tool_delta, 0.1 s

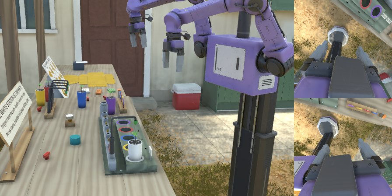R -39 227 1831, 15 99 1, -56 8 83, 94. L 121 275 1448, 0 100 0, -51 0 86, 94. Base. Camera 626, 1 28 96, 100 -2 0

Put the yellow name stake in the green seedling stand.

R513475540511479488500 L500500500500500500500
